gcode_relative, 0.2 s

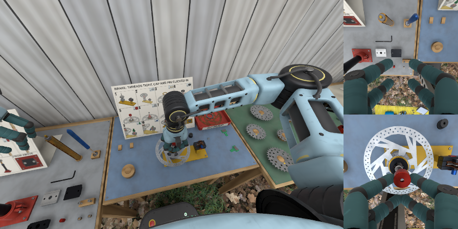R 350 -75 935, -1 -1 -100, 0 -100 1, 20, tips 19 -16 130, 19 20 131, -19 6 127, -19 -6 127. L 369 353 1098, 0 0 -100, 0 -100 0, 24, tips 19 20 131, 19 -20 131, -19 -20 131, -19 20 131. Base. Camera 130 -14 1390, 64 -14 -76, -21 -98 0

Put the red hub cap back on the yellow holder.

T1 G91 G1 X0.0 Y0.0 Z-4.4 A0.0 B0.0 C0.0 S4.5
T1 M100 (thumb) 0.0 2.0 -1.0
T1 M100 (index) 0.0 -1.9 -1.0
T1 M100 (middle) 0.0 -2.0 -0.2
T1 M100 (ring) 0.0 1.8 -0.2
T2 G91 G1 X-0.2 Y-0.3 Z0.2 A0.0 B0.0 C0.0 S23.8
